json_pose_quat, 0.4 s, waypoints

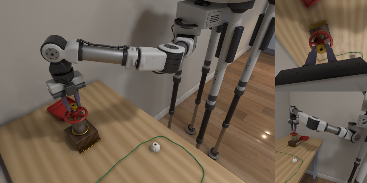R 854 125 1046, 0 0 -100, -99 -17 0, 28. Base. Camera 876 679 1502, -36 -69 -62, -88 47 -2
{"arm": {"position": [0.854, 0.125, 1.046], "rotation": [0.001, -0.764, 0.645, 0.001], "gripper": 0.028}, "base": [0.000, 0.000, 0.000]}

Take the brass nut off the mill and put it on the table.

{"arm": {"position": [0.849, 0.125, 1.071], "rotation": [0.000, -0.634, 0.773, 0.001], "gripper": 0.018}}
